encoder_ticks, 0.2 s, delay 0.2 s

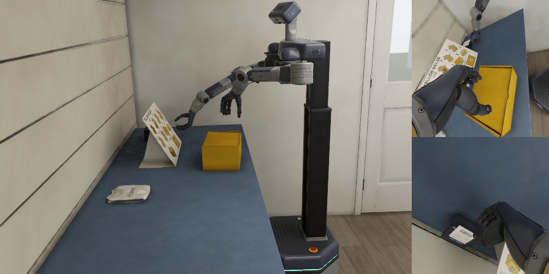R joints 45 72 -108 66 -128 35 45, 688 -305 97, 97 -1 -25, -25 0 -97, 24, tips 15 29 124, 21 67 125, 4 69 125, -12 68 121, -27 71 109. L joints 85 97 -90 126 108 -50 -20, 354 198 263, 0 0 -100, -57 82 0, 70, tips 15 -4 124, 21 -90 125, 4 -90 125, -13 -90 122, -28 -91 109. Torso joints 637. Base. Camera 455 2149 728, 2 -96 -29, -100 -1 -4
2557,2873,824,2794,587,2444,2558,24,15,29,124,21,67,125,4,69,125,-12,68,121,-27,71,109,3020,3155,1025,3479,3276,1475,1822,70,15,-4,124,21,-90,125,4,-90,125,-13,-90,122,-28,-91,109,637,0,0,2048

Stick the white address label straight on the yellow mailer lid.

2508,2834,841,2698,535,2377,2570,26,15,27,124,21,68,125,4,68,125,-12,69,121,-27,70,109,3021,3155,1025,3480,3276,1475,1822,71,15,-4,124,21,-90,126,4,-89,125,-13,-90,122,-28,-91,109,637,0,0,2048
